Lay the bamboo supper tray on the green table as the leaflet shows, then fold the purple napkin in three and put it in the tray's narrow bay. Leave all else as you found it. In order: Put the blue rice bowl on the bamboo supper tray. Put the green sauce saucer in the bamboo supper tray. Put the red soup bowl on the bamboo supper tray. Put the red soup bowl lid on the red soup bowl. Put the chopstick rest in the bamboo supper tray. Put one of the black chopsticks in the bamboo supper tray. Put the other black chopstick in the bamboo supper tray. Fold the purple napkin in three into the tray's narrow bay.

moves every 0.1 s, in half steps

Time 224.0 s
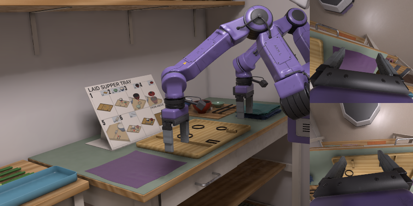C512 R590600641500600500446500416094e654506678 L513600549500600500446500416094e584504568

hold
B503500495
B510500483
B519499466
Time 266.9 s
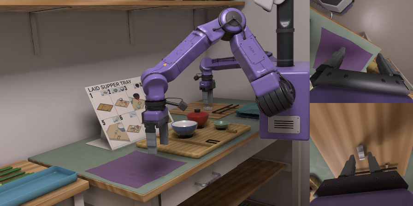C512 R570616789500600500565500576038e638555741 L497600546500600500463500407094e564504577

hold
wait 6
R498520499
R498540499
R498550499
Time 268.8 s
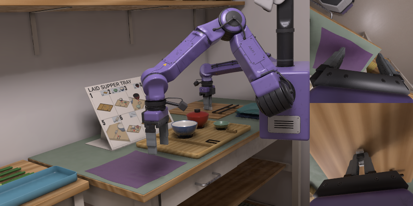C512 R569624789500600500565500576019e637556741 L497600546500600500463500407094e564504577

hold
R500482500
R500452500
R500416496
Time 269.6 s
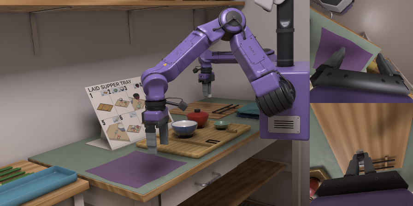C512 R568602783499600500565500576019e640551740 L497600546500600500463500407094e564504577

R472440380501498498500e522490498
R468466366
R467484358
R465494353
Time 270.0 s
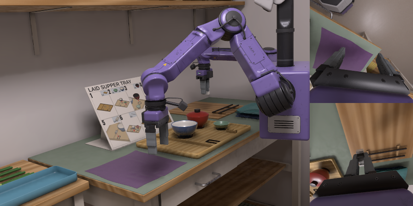C512 R563596763500600501564499577019e643550740 L497600546500600500463500407094e564504577

R463498351
R464498349
R464498349
R465500351
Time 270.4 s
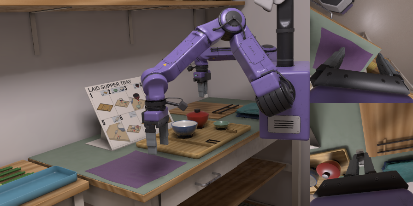C512 R557596740500600501564499577019e641546739 L497600546500600500463500407094e564504577

R465500351e459468490
R465500351
R463500351
R463500351
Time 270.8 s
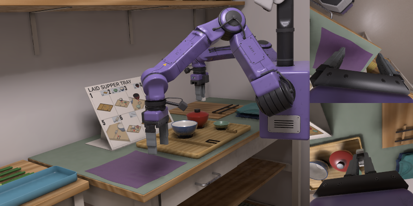C512 R552596721500600501564499577019e634540737 L497600546500600500463500407094e564504577

R464500349497498501500
R469500348
R473500348e424458458
R477500348e424460453
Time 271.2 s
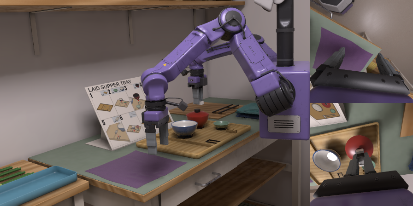C512 R546596695500600501564499577019e623532732 L497600546500600500463500407094e564504577

R486500347e424460447
R495500346e430460443
R506500346e434460438
R518500348498498499500e439462436
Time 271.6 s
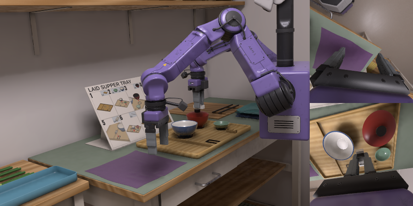C512 R545595671500600501564499577019e611526723 L497600545500600500463500407094e564504577

R528500350
R534500350
R538502352
R539522361
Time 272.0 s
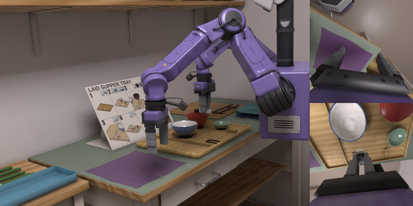C512 R550595648500600501563499578019e603519712 L497600546500600500463500407094e564504577

R537552377
R529584408e439512442
R518610443e440530462
R509612471e447538477
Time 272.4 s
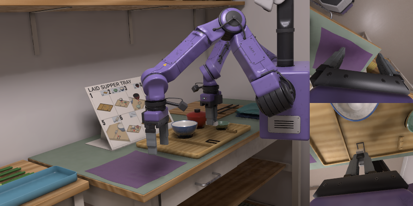C512 R554608635500600501563499578019e594519701 L497600545500600500463500407094e564504577

R504596489e458534486
R503566497e472526494
R503536499
hold
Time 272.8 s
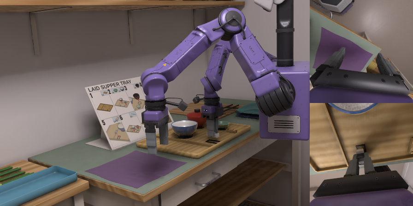C512 R554618634500600500563500578019e589523699 L497600545500600500463500407094e564504577

hold
hold
hold
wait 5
R500516500
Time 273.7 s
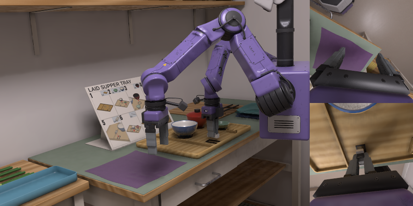C512 R554619634500600500563500578019e588524699 L497600545500600500463500407094e564504577

R502530501
R502536501
R502530501
R499520502
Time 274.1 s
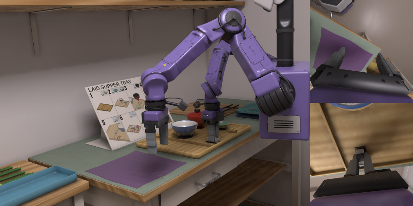C512 R554624634500600500563500578019e587525698 L497600545500600500463500407094e564504577

hold
R500504500
hold
hold
R500502500500500500512
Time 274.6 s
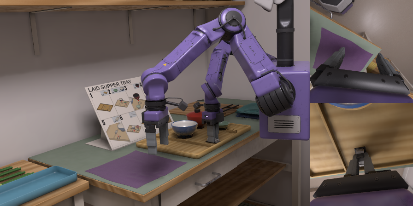C512 R554624634500600500563500578019e586526698 L497600545500600500463500407094e564504577

hold
hold
hold
R500484500
R500454500
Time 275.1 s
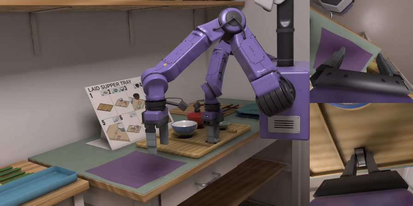C512 R554624634500600500563500578031e586526699 L497600545500600500463500407094e564504577

R499416502
R498384510500502500500e552458522
R497376531500510500500e562460535
R491382561500518500500
